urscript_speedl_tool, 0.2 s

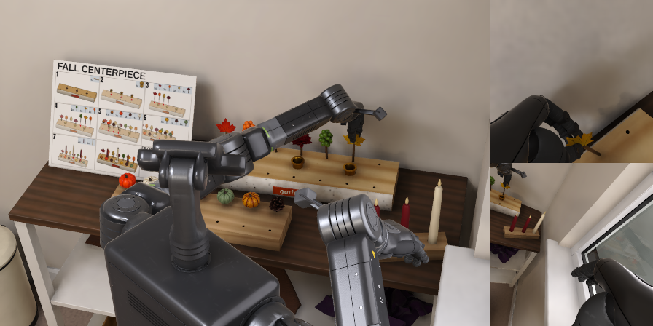R 163 987 908, 0 100 0, 72 0 69, 96, tips 15 -12 123, 21 106 124, 4 106 125, -13 107 122, -28 104 102. L 207 1302 1680, 3 99 10, -35 10 -93, 1, tips 16 -37 124, 24 -53 126, 7 -52 126, -10 -43 56, -22 -42 51. Base. Camera 1446, -4 63 77, 100 6 0

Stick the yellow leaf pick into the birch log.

speedl(in_tool([0.000, 0.000, 0.000, 0.00, 0.00, 0.00]), a=5) # right
rq_move(0) # right
set_thumb([0.000, 0.000, 0.000]) # right
set_index([0.000, 0.000, 0.000]) # right
set_middle([0.000, 0.000, 0.000]) # right
set_ring([0.000, 0.000, 0.000]) # right
set_little([0.000, 0.000, 0.000]) # right
speedl(in_tool([0.003, 0.003, 0.026, 0.03, -0.01, 0.09]), a=5) # left
rq_move(255) # left
set_thumb([0.000, 0.000, 0.000]) # left
set_index([0.000, 0.000, 0.000]) # left
set_middle([0.000, 0.000, 0.000]) # left
set_ring([0.000, 0.000, 0.000]) # left
set_little([0.000, 0.000, 0.000]) # left
set_base([0.000, 0.000, 0.00])
